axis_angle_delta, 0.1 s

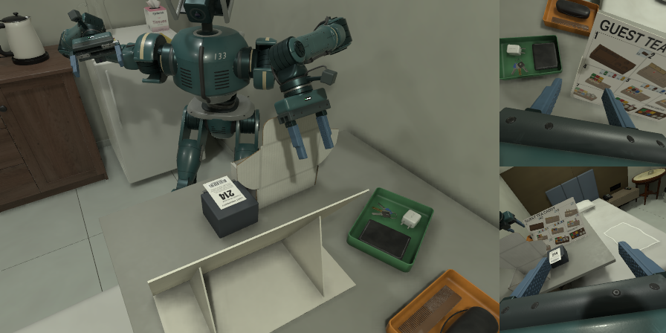R 374 -233 334, 84 46 -29, 44 -89 -13, 110. L 609 367 271, 47 37 -80, 64 -77 2, 66. Base. Camera 1211 296 681, -78 -9 -62, -12 99 0

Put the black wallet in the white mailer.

right position: 0.0 0.0 0.0
left position: 0.0 4.2 -3.0; rotation: -0.01 0.08 1.00 4.4
base: 0.0 0.0 0.0
